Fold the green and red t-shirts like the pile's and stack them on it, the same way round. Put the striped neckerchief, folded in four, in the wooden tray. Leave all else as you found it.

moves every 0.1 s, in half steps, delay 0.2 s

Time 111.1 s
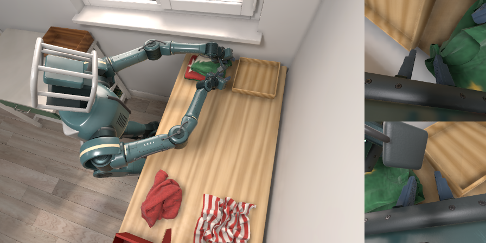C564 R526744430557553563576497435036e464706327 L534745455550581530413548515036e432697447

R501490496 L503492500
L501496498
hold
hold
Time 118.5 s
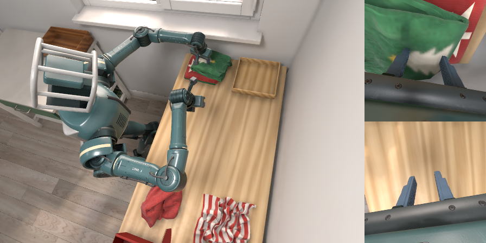C564 R487717372529589535594479474036e463678279 L495744460508597523415494552060e418692467

L495504497
L492504494500496500500
L491504492498494499500
L490502490500492497500
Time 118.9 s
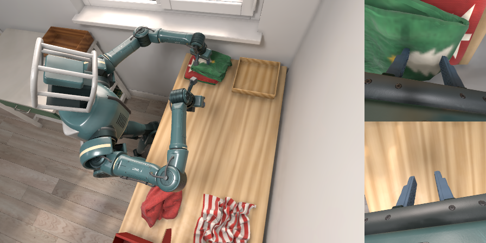C564 R487717372529589535594479474036e463678279 L495745459507597523414494551060e418693468

L490502490500490497500
L490504490498490499500
L488504489498492499500
L488502489500492497500
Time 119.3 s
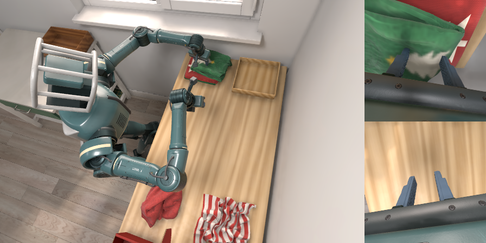C564 R487717372529589535594479474036e463678279 L493745458508597523411496546060e417693469

L488502489500492497500
L488504489498492499500
L488504489498492499500
L490502490500490497500
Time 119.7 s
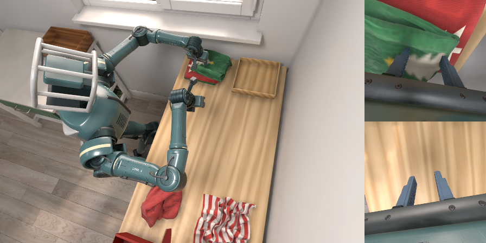C564 R487717372529589535594479474036e463678279 L490746455508597523409498541060e415694470

L490502490500490497500
L490502490498492499500
L491504492500494500500
L495504494500496500500
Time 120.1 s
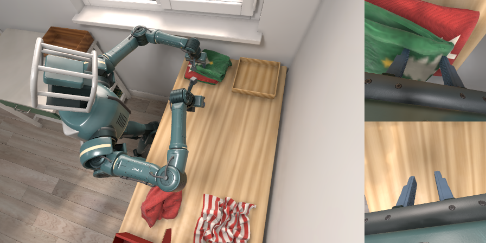C564 R487717372529589535594479474036e463678279 L488746453508597523406499534060e414694471

L496502495
L497500498500498500500
hold
hold
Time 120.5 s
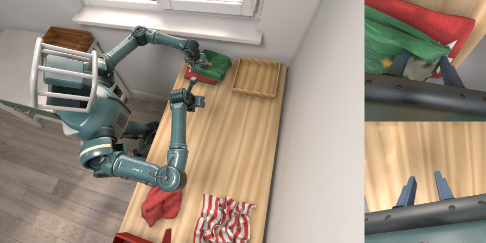C564 R487717372529589535594479474036e463678279 L486747452507597523405500531060e414694472

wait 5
L502500501500502500500
L505500503499504502500
L505500506499506502500
L507500507500506500500
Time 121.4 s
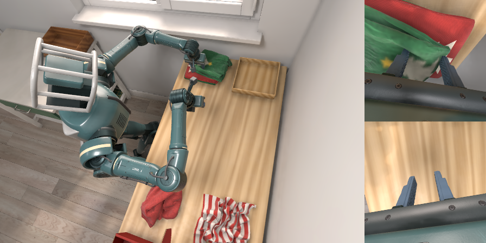C564 R487717372529589535594479474036e463678279 L487747452507597523405500531060e414694472

L510500510502506501500
L512500511500508503500
L512502511500510503500
L512502511500510503500
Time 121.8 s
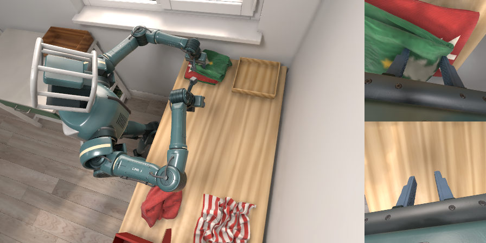C564 R487717372529589535594479474036e463678279 L488747454507597523407499536060e415694471

L512500511502508501500
L512500511502508501500
L511500512500508503500
L512500511500508503500
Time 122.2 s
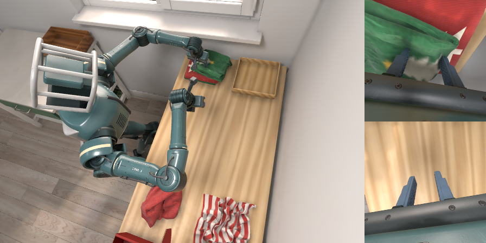C564 R487717372529589535594479474036e463678279 L491747456508597523409497542060e416694470

L510500510502508501500
L509502508502506501500
L505502506502504501500
L505500503500504500500
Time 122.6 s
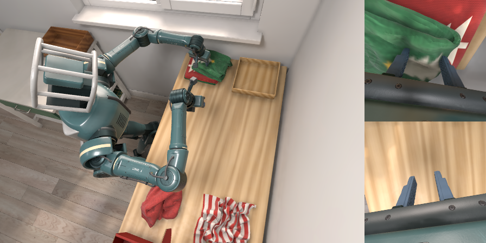C564 R487717372529589535594479474036e463678279 L493747458507597523412495547060e417694469

hold
hold
hold
hold
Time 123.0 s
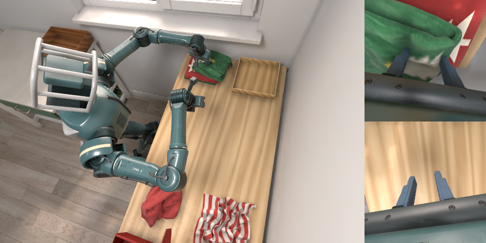C564 R487717372529589535594479474036e463678279 L494747459508597523413495549060e417694468

hold
L498490499500498500500
L498480499
L497468498500496500500
L494464498498494499497
L491470496496486495500
L486482495495480494500
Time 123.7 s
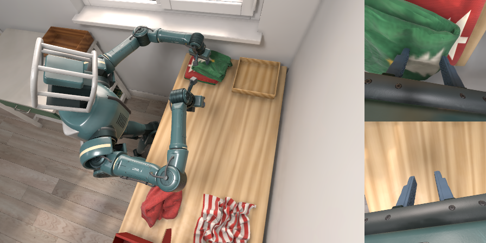C564 R487717372529589535594479474036e463678279 L493743458507597523412495548060e417692468

L483488496493476493500
L481492496491474492500
L477494494491474492500
L475494494491474492500
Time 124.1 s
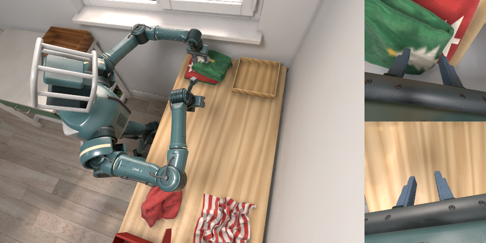C564 R487717372529589535594479474036e463678279 L491738458508598520407501536057e415690471

L476496493491474492500
L479498492491474492500
L481500492491474492500
L481502492491474492497
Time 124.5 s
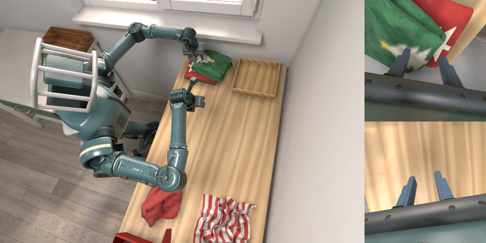C564 R487717372529589535594479474036e463678279 L486736457511598516402509517057e410691475

L482506490491476492500
L484508489490476493497
L486510488492478494500
L490510490493480495500
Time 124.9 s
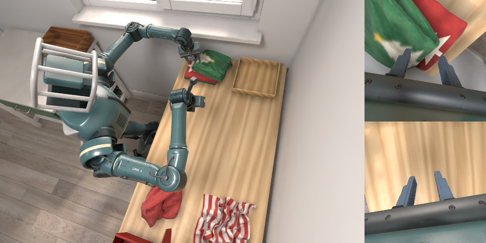C564 R487717372529589535594479474036e463678279 L482737455515598512401515497054e405693479

L493508493495486497500
L495506497495490497500
hold
hold
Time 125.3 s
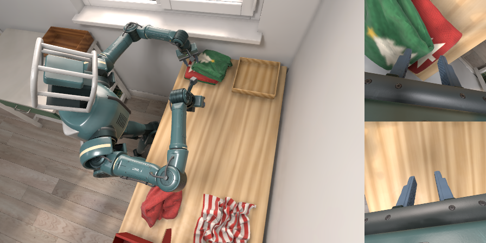C564 R487717372529589535594479474036e463678279 L479739453517598510403518482053e403694480

hold
L501506498
L501518498
L500526500
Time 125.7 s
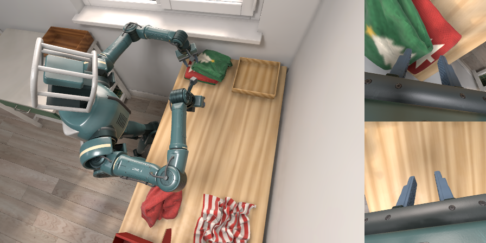C564 R487717372529589535594479474036e463678279 L479739453517598509404519480053e402695481

L500528500
L500526500
L500526500
L500522500
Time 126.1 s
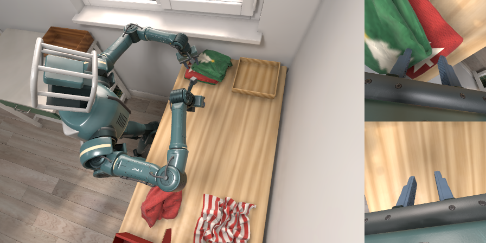C564 R487717372529589535594479474036e463678279 L479744453517598509404519480053e402696481

L500512500
L500506500
hold
L500504500
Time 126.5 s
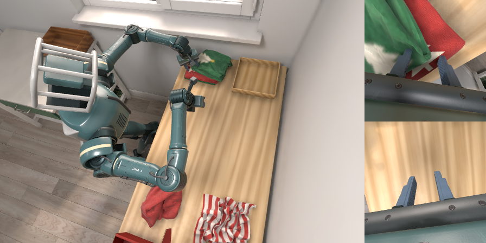C564 R487717372529589535594479474036e463678279 L479748453517598509404519480053e402698481

hold
L500504500
hold
L503504500500500500494
L504504501
L506504502500500500489
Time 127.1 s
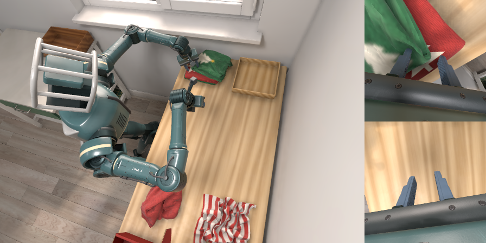C564 R487717372529589535594479474036e463678279 L479749453517598509404519480053e402698481

L506504502
L506502502500500500494
L506504502
L504504501500500500492
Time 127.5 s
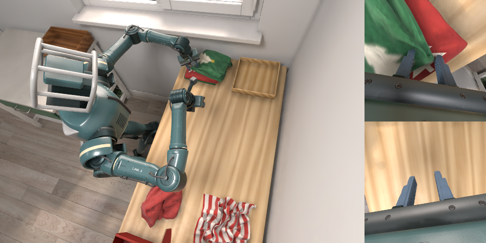C564 R487717372529589535594479474036e463678279 L480749453517598509404519480036e402699480

L504504501
L503506502502500501494
L503506502
L503506502500500503493
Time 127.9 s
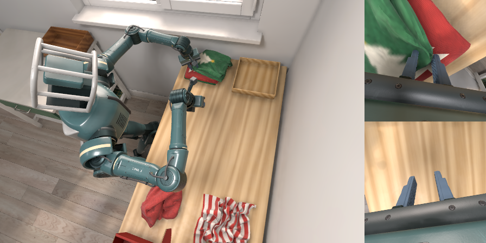C564 R487717372529589535594479474036e463678279 L482749453518598509404520480023e403699480

L504506501
L504506501499500502492
L506506502499500502492
L503506502499500502495
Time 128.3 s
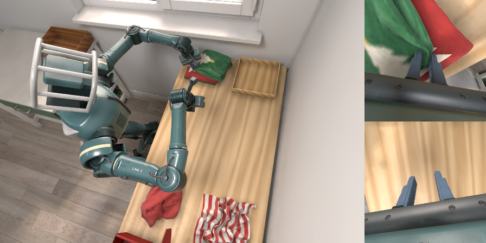C564 R487717372529589535594479474036e463678279 L483748453518598509404520480012e404698479

hold
hold
L499504502
hold
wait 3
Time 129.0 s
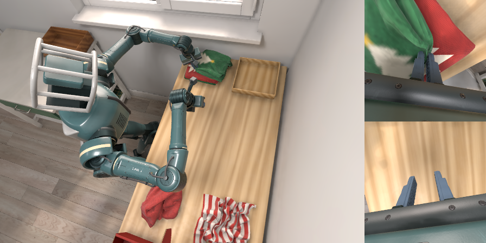C564 R487717372529589535594479474036e463678279 L484748453518598509404519480006e404698479

hold
L497500498
L495498497502498501500
L495494494500496500500
L491492492497494500500
L488492489497492500500
L488496486498492499500
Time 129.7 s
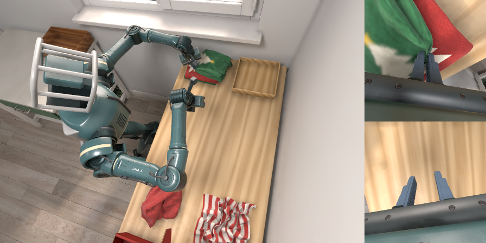C564 R487717372529589535594479474036e463678279 L483748453518598509404519479006e404698479

L489500485498490499500
L486502485498490499500
L484500484498490499500
L484500484497490500500
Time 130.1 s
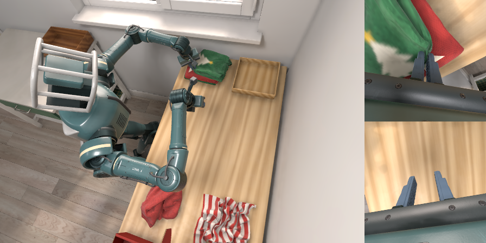C564 R487717372529589535594479474036e463678279 L480747450518598509406520472006e403698480

L485502483497490500500
L484502484498490499500
L486502485498492499500
L488502486500494500500
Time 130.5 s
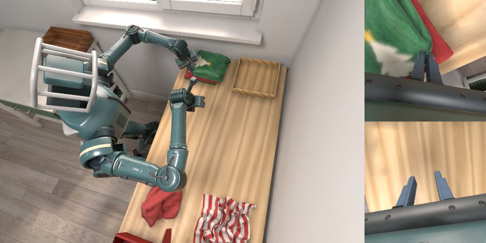C564 R487717372529589535594479474036e463678279 L477747447517598509408519465006e403698480

L491502489499496502500
L493500493499496502500
hold
hold
